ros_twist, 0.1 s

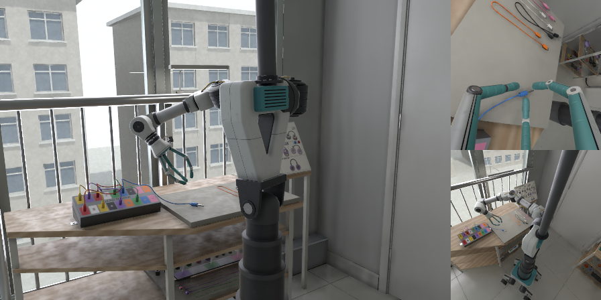R 511 -167 125, -49 -39 -78, -84 44 31, 30, tips 0 -22 199, 19 11 199, -19 11 200. Base. Camera -628 870 533, 65 -74 -18, -75 -66 -1

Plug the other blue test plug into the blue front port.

twist: {linear: {x: -0.006, y: 0.004, z: -0.010}, angular: {x: -0.03, y: 0.06, z: -0.18}}
gripper: {position: 0.031}
thumb: {thumb_x: 0.000, thumb_y: 0.000, thumb_z: 0.000}
index: {index_x: 0.000, index_y: 0.000, index_z: 0.000}
middle: {middle_x: 0.000, middle_y: 0.000, middle_z: 0.000}
cmd_vel: {linear: {x: 0.000, y: 0.000}, angular: {z: 0.00}}
